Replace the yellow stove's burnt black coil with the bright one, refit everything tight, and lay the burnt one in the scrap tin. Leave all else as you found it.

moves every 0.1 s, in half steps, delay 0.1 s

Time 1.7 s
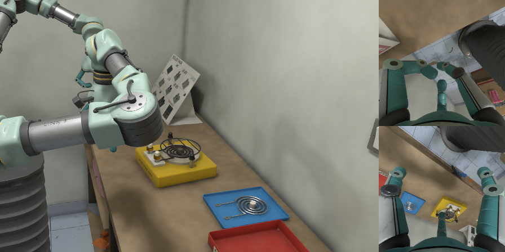C524 R452611483500600500458500591142t500418647i571541647m429541647e479572422 L418621593500600500542500409010t500496646i515491610m484491610e352537586

Lt500501500
hold
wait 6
B501501504
B505503513
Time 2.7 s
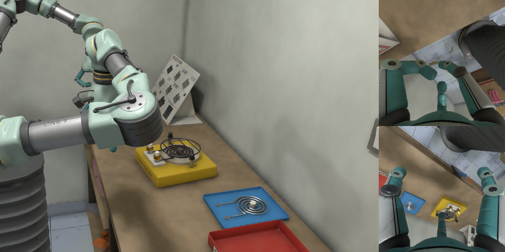C524 R452611484500600500458500591142t500418647i571541647m429541647e479572423 L418621593500600500542500409009t500500647i516491608m483491608e351537586

B510506527
B516509541
B520512553
B523515563
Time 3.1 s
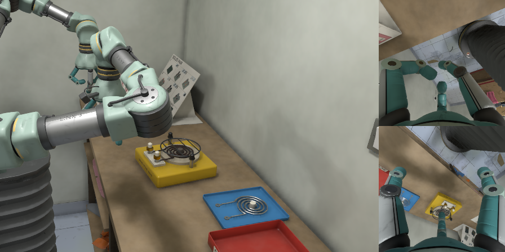C524 R453611499500600500448500586142t500418647i571541647m429541647e487572442 L407621604500600500552500414009t500500647i516491608m483491608e342537590

B525517570
B527519575
B528519577
B528519577
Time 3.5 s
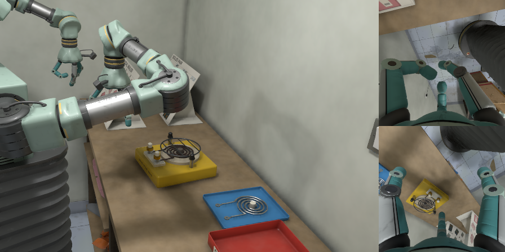C524 R448611530500600500431500573142t500418647i571541647m429541647e494572481 L381621623500600500569500427009t500500647i516491608m483491608e320537595

B527518574
B525517569
B522514561
B518512550
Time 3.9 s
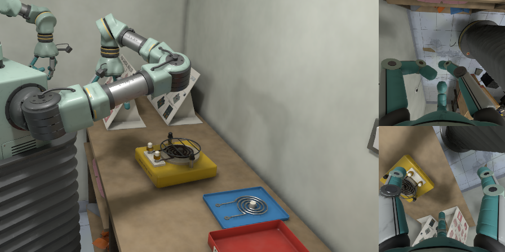C524 R438611559500600499418500557142t500418647i571541647m429541647e493572519 L354621636500600500582500443009t500500647i516491608m483491608e300537596

B514509538
B509506525
B504502512
hold
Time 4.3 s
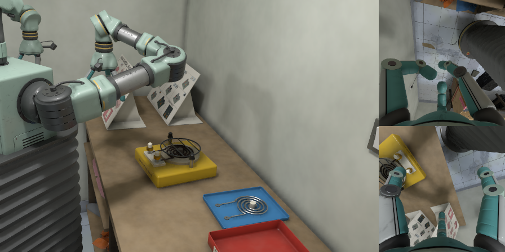C524 R433611569500600499414500550142t500418647i571541647m429541647e491572534 L342621639500600500586500450009t500500647i516491608m483491608e292537595

hold
hold
hold
hold
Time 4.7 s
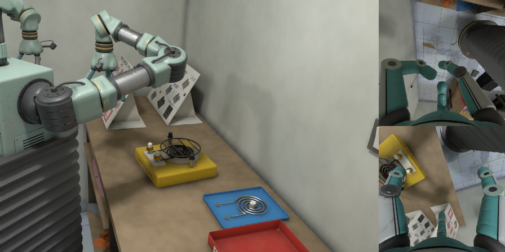C524 R433611568500600500414500550142t500418647i571541647m429541647e491572534 L343621638500600500586500450009t500500647i516491608m483491608e292537595

hold
hold
hold
hold
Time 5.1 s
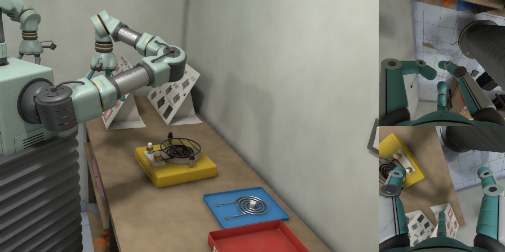C524 R433611568500600500414500550142t500418647i571541647m429541647e491572534 L342621639500600500586500450009t500500647i516491608m483491608e292537595

L499496497
L494496499501498498500
L484494500502494497500
L475492499503490495500
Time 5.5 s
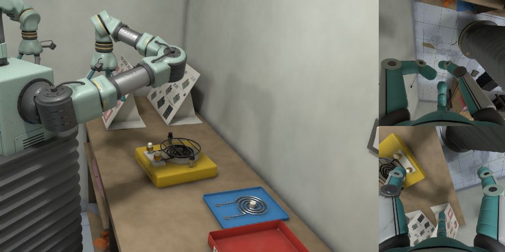C524 R433611568500600500414500550142t500418647i571541647m429541647e491572534 L342621639501600500587499450009t500500647i516491608m483491608e292537595

L468490499502486492500
L461492499502482492500
L454494498502480489500
L448496497501476487500
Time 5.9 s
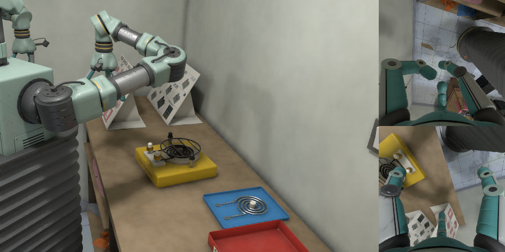C524 R433611568500600500414500550142t500418647i571541647m429541647e491572534 L334620640506600502592495460009t500500647i516491608m483491608e282540591

L448500494501474482500
L450506490500474481500
L454514486499474478500
L463520484498474476500
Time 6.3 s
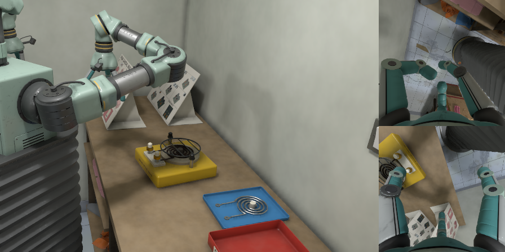C524 R433611568500600500414500550142t500418647i571541647m429541647e491572534 L325621639518598504596483476009t500500647i516491608m483491608e269548585

L473528483497474475500
L486534480493478473500e440584480
L501538479493480470500e446596486
L521542477491484469500e453606493
